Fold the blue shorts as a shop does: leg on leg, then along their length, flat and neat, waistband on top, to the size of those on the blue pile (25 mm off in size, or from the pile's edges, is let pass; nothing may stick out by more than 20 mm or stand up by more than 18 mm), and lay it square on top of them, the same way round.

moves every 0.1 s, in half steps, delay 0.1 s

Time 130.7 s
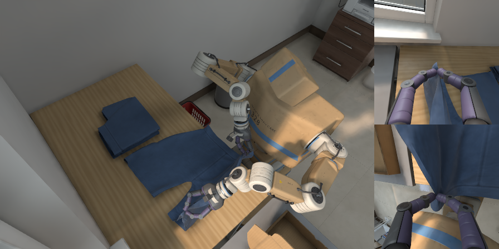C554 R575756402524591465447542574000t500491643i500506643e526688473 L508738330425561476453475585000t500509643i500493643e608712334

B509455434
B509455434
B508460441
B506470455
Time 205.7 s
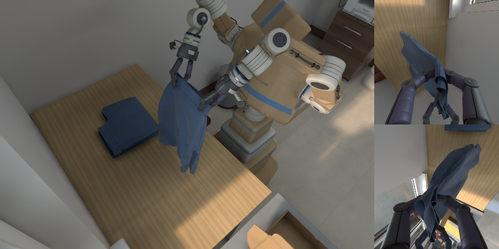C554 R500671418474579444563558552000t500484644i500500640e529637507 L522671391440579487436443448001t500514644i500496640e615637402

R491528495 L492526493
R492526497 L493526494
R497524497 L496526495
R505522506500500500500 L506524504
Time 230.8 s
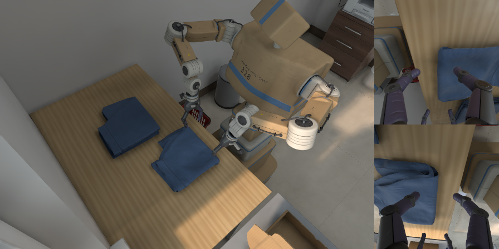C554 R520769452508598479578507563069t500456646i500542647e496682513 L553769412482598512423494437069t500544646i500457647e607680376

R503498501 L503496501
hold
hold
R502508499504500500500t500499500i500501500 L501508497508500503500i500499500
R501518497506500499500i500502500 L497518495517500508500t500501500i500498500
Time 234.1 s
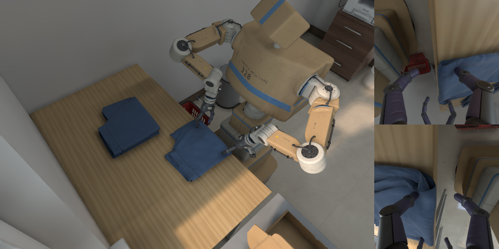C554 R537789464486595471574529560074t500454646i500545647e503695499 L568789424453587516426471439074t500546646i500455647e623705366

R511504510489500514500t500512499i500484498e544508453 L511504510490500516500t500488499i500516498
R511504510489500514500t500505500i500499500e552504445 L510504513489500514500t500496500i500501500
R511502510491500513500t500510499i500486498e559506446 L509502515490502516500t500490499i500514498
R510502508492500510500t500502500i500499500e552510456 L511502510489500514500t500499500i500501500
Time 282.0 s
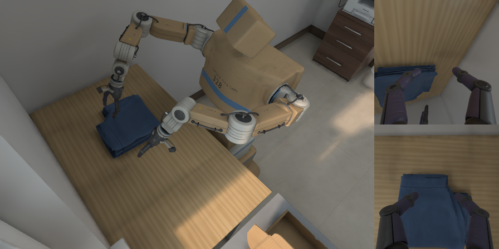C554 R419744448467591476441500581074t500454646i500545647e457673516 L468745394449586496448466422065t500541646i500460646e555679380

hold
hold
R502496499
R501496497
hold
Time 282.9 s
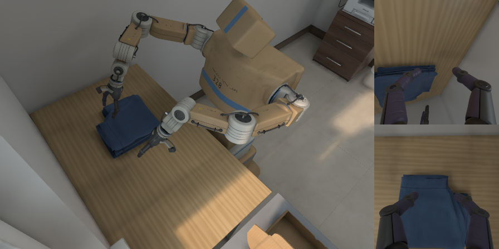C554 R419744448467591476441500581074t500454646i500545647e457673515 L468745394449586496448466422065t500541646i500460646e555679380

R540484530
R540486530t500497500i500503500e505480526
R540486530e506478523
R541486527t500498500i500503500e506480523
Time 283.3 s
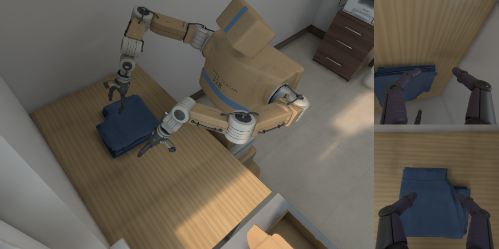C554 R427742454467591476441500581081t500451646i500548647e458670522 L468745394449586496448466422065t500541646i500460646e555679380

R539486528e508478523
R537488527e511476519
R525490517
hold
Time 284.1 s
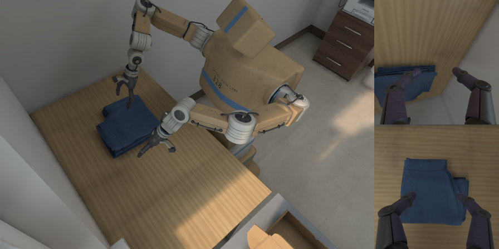C554 R435739460467591476441500581084t500449646i500550647e460664529 L468745394449586496448466422065t500541646i500460646e555679380

R557486542505506491500e515474522 L591482506500506491500i500494500
R557486542505506491500t500497500i500503500e513480523 L590482505500506491500t500505500i500495500
R554488541505506491500e515478522 L588482505499506489500t500504500i500495500e540470466
R555488543505506491500t500498500i500503500e517478523 L588484505501506488500t500505500i500494500e543456474
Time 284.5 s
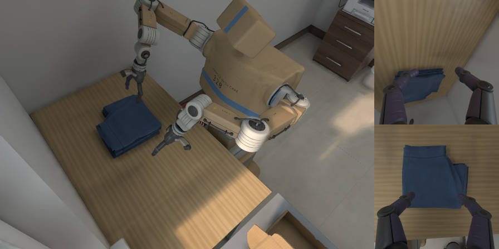C554 R446737469472594480444501583091t500446646i500553647e463660534 L486741395454589498443469424077t500548646i500454647e563676370

R555488543506506489500e515484522 L590484505501506488500t500505500i500495500e546448481
R554488541506504489500t500498500i500503500 L590484505500506487500t500505500i500495500e544458482
R554486541505504491500t500498500 L590482505500506487500t500504500i500495500e543466483
R553486539505506491500t500497500i500502500 L588482504501504488500t500504500e546464485
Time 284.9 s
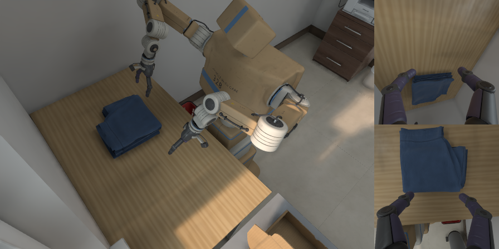C554 R457735478478596484447502585095t500444646i500556647e466656540 L505738396461592500438473426089t500554646i500448647e573666365

R556488540507506490500 L588482505501504488500t500504500i500495500e548466484
R553488539507506490500 L584486505501506488500e544476486
R533492524 L556490503
R512496508
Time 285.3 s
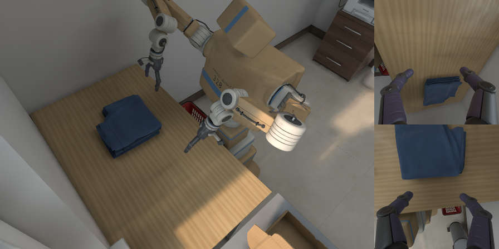C554 R468733487483598488451502587099t500442646i500557647e469655546 L522736398467594501434478428098t500558646i500443647e583660362

hold
R502498499
hold
hold
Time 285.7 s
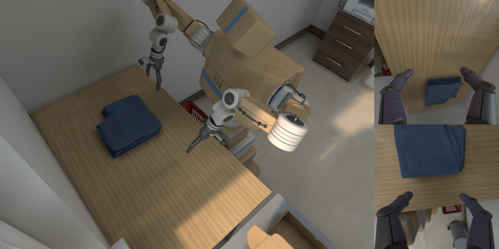C554 R468733487484598488451502587099t500442646i500557647e469655547 L523736397468595502434479428099t500558646i500442647e584659361

hold
hold
hold
hold
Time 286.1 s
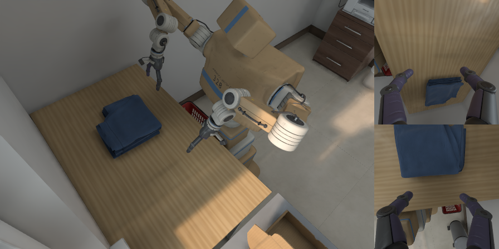C554 R468733487484598488451502587099t500442646i500557647e469655547 L523735398468595502434479428099t500558646i500442647e584659361

hold
hold
hold
hold
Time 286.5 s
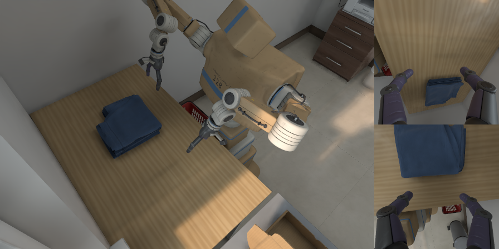C554 R468733487484598488451502587099t500442646i500557647e469655547 L523735398468595502434479428099t500558646i500442647e584659361

done
